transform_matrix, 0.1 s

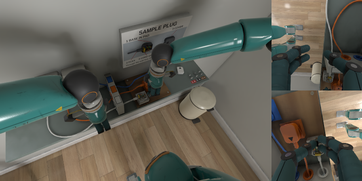R 457 -104 87, 0 2 -100, -100 10 1, 1, tips 0 -9 146, 12 10 147, -12 10 147. L 377 138 153, -1 0 -100, 100 5 -1, 30, tips 0 24 146, 12 -23 146, -12 -23 146. Base. Camera 212 94 633, 43 -21 -88, -35 -93 5
right matrix: -0.100 -0.995 -0.005 0.457 -0.995 0.100 0.016 -0.104 -0.015 0.007 -1.000 0.087; gripper: 0.001; thumb: 0.000 -0.009 0.146; index: 0.012 0.010 0.147; middle: -0.012 0.010 0.147
left matrix: -0.055 0.998 -0.012 0.377 0.999 0.055 -0.004 0.138 -0.003 -0.012 -1.000 0.153; gripper: 0.030; thumb: 0.000 0.024 0.146; index: 0.012 -0.023 0.146; middle: -0.012 -0.023 0.146
base: 0.000 0.000 0.000

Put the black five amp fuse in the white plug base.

right matrix: 0.018 -1.000 -0.005 0.453 -1.000 -0.019 0.025 -0.076 -0.025 0.005 -1.000 0.085; gripper: 0.000; thumb: 0.000 -0.003 0.144; index: 0.012 0.005 0.145; middle: -0.012 0.005 0.145
left matrix: -0.055 0.998 -0.012 0.377 0.999 0.054 -0.004 0.138 -0.004 -0.012 -1.000 0.153; index: 0.012 -0.023 0.147; middle: -0.012 -0.023 0.147
